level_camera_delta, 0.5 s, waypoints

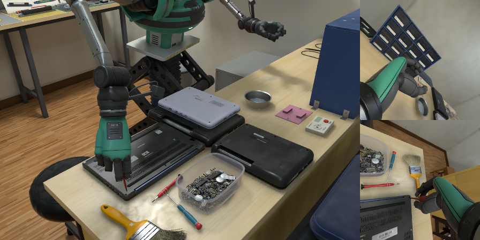R -149 494 597, -12 98 18, 17 20 -97, 10, tips 16 32 124, 24 58 125, 6 56 125, -10 44 56, -22 42 50. L 365 377 1314, -20 2 -98, -98 3 20, 42, tips 15 -18 124, 23 -75 126, 6 -75 125, -10 -40 66, -21 -39 60. Base. Camera 584, -1 51 86, 100 2 0

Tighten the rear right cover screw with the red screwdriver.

R499501497499488499491t501517495i497490497m500495497r500500500l500500500 L500500500500500500501t500500500i500500500m500500500r500500499l500500500 B500500500
